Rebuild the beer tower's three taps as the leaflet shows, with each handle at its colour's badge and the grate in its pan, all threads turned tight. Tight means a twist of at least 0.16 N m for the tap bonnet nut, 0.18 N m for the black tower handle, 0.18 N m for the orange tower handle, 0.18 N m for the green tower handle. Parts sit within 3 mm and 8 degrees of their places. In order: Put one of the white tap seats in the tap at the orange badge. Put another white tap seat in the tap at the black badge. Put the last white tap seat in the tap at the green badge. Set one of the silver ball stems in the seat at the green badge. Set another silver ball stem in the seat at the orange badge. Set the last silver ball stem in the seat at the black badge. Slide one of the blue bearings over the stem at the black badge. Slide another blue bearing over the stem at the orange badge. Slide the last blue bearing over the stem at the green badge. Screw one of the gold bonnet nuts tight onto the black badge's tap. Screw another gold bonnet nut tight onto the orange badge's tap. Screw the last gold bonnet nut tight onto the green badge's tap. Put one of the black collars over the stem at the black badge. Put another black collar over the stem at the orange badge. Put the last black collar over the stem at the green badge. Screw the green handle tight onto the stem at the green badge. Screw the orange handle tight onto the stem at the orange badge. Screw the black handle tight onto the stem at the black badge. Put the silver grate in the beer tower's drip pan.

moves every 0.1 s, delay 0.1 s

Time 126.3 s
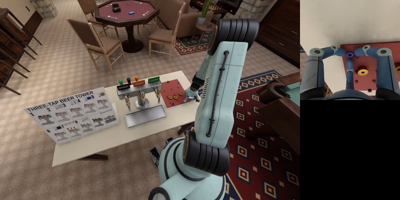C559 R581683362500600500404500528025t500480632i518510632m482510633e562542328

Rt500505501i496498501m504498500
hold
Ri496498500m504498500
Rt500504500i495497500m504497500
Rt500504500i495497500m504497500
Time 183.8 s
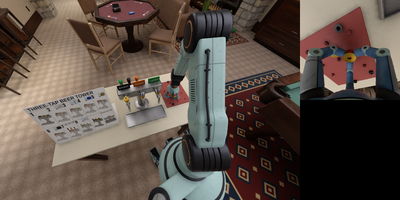C559 R543676365501600500420500560025t500479631i517509632m481510632e539537326

R498451498500481500500
R496449497500477500500
R495449497499475500500
R493449495499474500500
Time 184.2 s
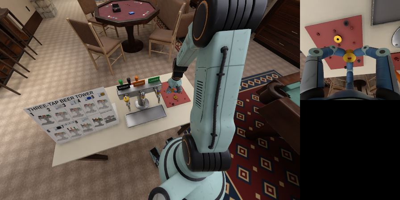C559 R542654364500600501406500534025t500479631i517509632m482510632e539524312

R491449493499472500500
R490451489499471500500
R488452485500469500500
R486454480500468500500
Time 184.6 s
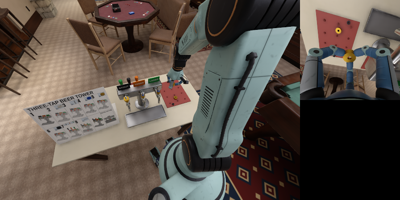C559 R538632360500600501400500492025t500479631i517509632m482510632e538514296

R485457475499467500500i491495495m510494494
R483463471499466500500
R480468467499464500500
R475474466499462500500
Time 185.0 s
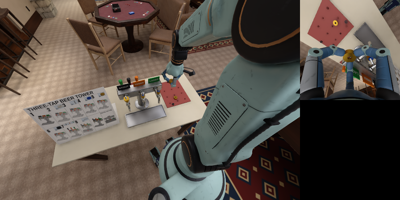C559 R531615348500600501417501444025t500479631i517509632m482510632e537507276

R468479468499460500500
R460487476499457500500
R453495486499456501500
R448502494499456501500
